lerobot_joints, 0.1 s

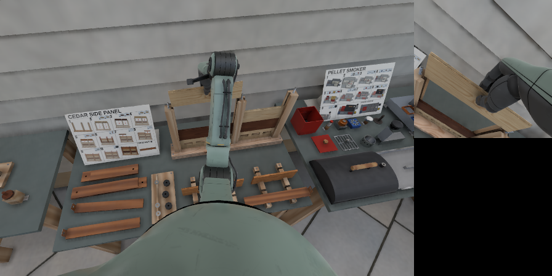R joints -6 35 102 11 -93 -12, 736 136 1137, 12 5 -99, 91 39 13, 4, tips 19 43 148, 27 66 150, 5 66 150, -16 65 145. Torso joints 725. Base. Head 10 55. Camera 102 13 1695, 57 10 -82, 18 -98 0
{"j1.pos": -6.5, "j2.pos": 34.8, "j3.pos": 101.7, "j4.pos": 11.4, "j5.pos": -93.1, "j6.pos": -11.8, "grip.pos": 3, "thumb_x.pos": 19.5, "thumb_y.pos": 43.3, "thumb_z.pos": 148.0, "index_x.pos": 26.9, "index_y.pos": 66.3, "index_z.pos": 149.9, "middle_x.pos": 5.0, "middle_y.pos": 66.2, "middle_z.pos": 149.8, "ring_x.pos": -16.0, "ring_y.pos": 65.0, "ring_z.pos": 144.9, "t1.pos": 724.7, "forward.pos": 0.0, "left.pos": 0.0, "turn_left.pos": 0.0, "pan.pos": 10.4, "tilt.pos": 54.6}

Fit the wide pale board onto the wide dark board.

{"j1.pos": -6.6, "j2.pos": 33.9, "j3.pos": 101.4, "j4.pos": 11.3, "j5.pos": -91.8, "j6.pos": -11.9, "grip.pos": 0, "thumb_x.pos": 19.4, "thumb_y.pos": 51.6, "thumb_z.pos": 145.5, "index_x.pos": 26.8, "index_y.pos": 60.3, "index_z.pos": 147.9, "middle_x.pos": 5.1, "middle_y.pos": 64.8, "middle_z.pos": 149.1, "ring_x.pos": -15.9, "ring_y.pos": 64.2, "ring_z.pos": 144.6, "t1.pos": 724.7, "forward.pos": -0.2, "left.pos": 0.0, "turn_left.pos": 0.0, "pan.pos": 10.6, "tilt.pos": 54.6}
